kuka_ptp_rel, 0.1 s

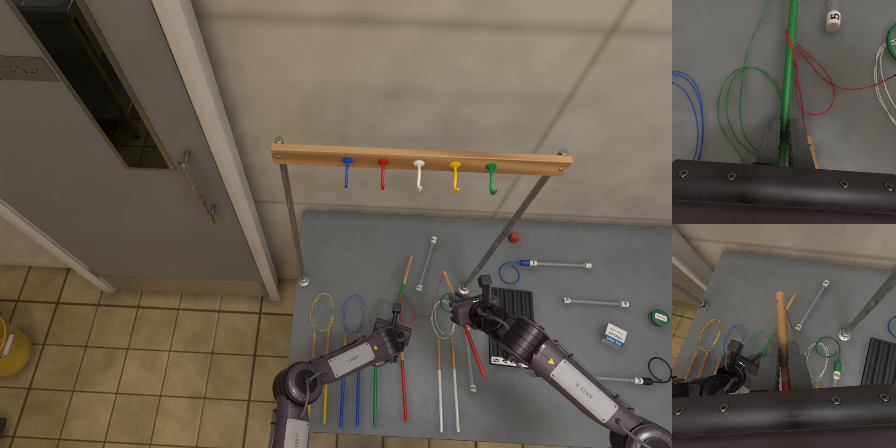R joints 121 59 -105 109 -63 -1 -50, 590 -208 355, 59 22 -78, 24 -97 -9, 9. L joints 85 -1 -120 66 -41 -18 -41, 610 -81 34, 49 -17 -85, -34 -94 0, 9. Torso joints 714. Base. Camera 215 118 1533, 45 -2 -89, -3 -100 0

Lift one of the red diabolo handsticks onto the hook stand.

R: PTP_REL {A1 0.02, A2 -0.03, A3 0.01, A4 0.04, A5 -0.03, A6 -0.02, A7 0.06}
R: GRIP(0.1)
L: PTP_REL {A1 -0.34, A2 -0.57, A3 0.49, A4 -1.18, A5 -0.86, A6 0.52, A7 0.48}
L: GRIP(0.0)
